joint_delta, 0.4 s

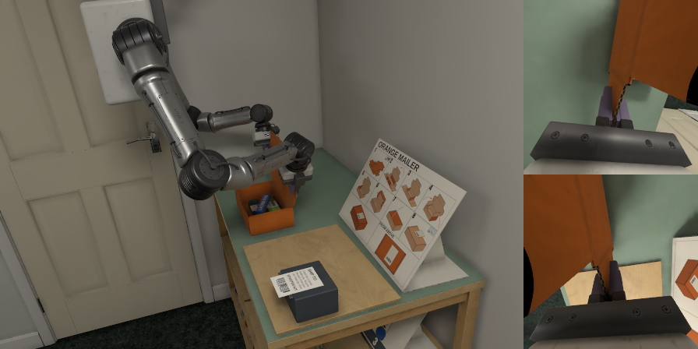R joints 13 37 -34 97 58 -78 -62, 421 -231 161, -3 38 -93, 100 1 -2, 2. L joints 12 12 -32 97 36 -88 -54, 417 62 161, -1 -37 -93, -100 -2 2, 2. Torso joints 672. Base. Camera 106 -1311 727, 18 89 -41, 97 -24 -10

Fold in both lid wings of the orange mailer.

R470501522530471519587498 L473491516527462511572498 B500500500
